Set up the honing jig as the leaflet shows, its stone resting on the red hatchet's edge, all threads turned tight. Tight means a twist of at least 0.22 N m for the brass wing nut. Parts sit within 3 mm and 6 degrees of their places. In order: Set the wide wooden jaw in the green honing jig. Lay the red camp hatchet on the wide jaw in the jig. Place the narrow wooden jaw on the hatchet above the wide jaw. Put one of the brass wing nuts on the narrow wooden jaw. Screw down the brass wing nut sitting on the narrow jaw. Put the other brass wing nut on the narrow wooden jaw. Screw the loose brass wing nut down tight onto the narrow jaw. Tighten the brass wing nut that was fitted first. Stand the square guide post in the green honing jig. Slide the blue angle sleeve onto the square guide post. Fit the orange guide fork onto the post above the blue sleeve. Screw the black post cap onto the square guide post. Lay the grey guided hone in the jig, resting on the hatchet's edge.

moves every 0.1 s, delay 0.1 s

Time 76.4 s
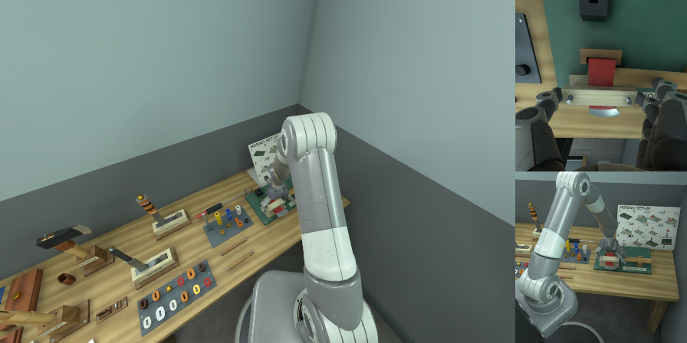C547 R522708384501600502585498553124t500422675i530594676m500570678r470603674e524556328

Rt500498500m500503500
Rt500497500m500503500r500499501
Rt500494501i500511494m500509500r500508495
Ri500518490r500513491
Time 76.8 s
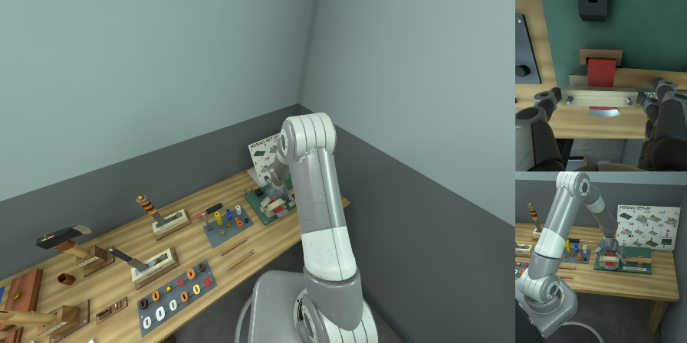C547 R522709384501600502585498552130t500420675i530595676m500573678r470603673e523556328

Rt500498500i500520488m500506500r500510493
R501498500t500501500i500518488r500512490
R501491500t500502500i500512490
R499484499500499500500t500502500i500509493m500495500r500512490
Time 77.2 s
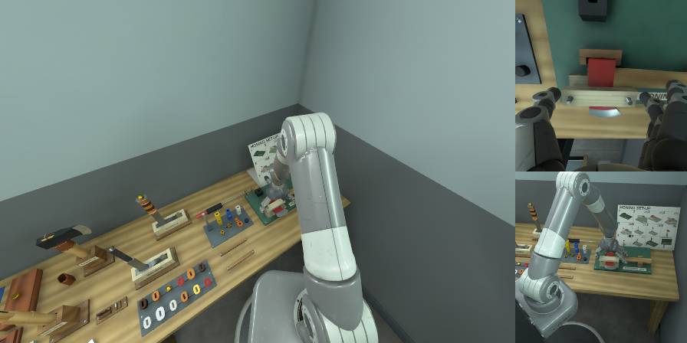C547 R522708384501600502585498552142t500416676i530616664m500581678r470612667e523556328

R494478495501499501500t500510500m500488500
R488477491502500501500t500511500m500488500
R475485483504500501500t500510500m500488500
R462496475506499502500t500507500m500488500r500504496
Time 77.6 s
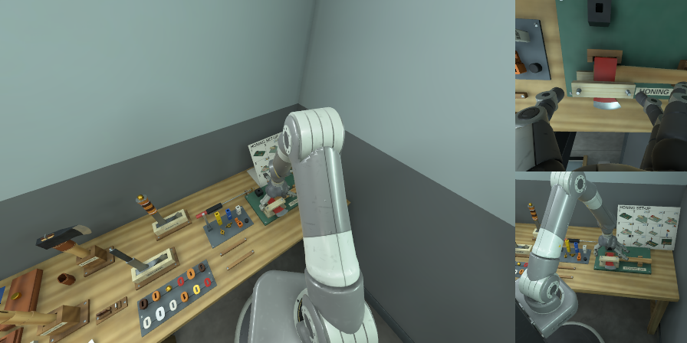C547 R519700382500600504585498553125t500424676i530622659m500572678r470621661e523550322

R456500471506499503500t500505500m500487500
R457500471506500503500t500506500m500488500
R458500472507500503500t500507499m500488500
R457501471507500503500t500509499m500488500
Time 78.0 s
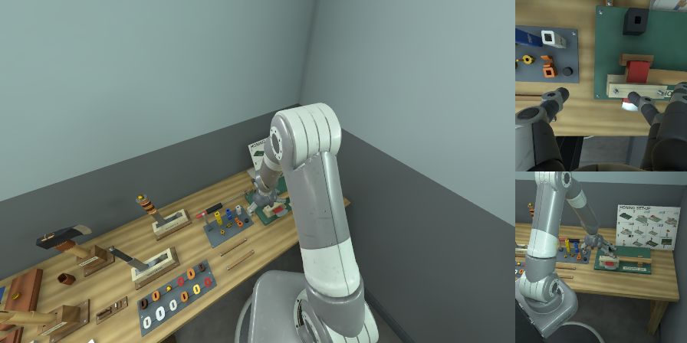C547 R501698370496599514585496553103t500431676i530623659m500558678r470621661e515544313

R457500471507499504500t500509500m500488500
R457501471507499504500t500510500m500488500
R457503472507500503500t500510500m500488500
R457505472506500503500t500510500m500488500
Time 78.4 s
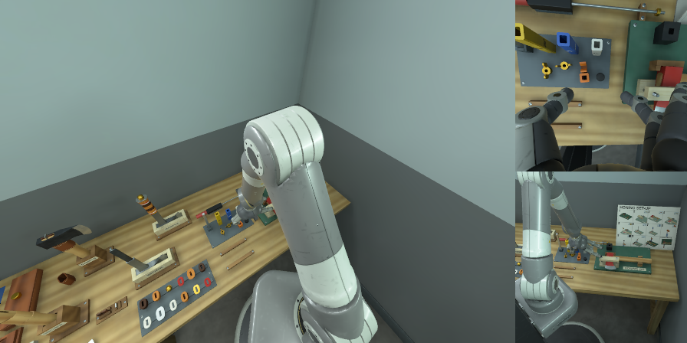C547 R482699358491597524585495553080t500440676i530623659m500544678r470620661e504542303

R458510472506499503500t500509500m500488500
R461515473507499503500t500512500m500488500
R464518476506500503500t500512500m500488500
R469519481505500503500t500512500m500488500
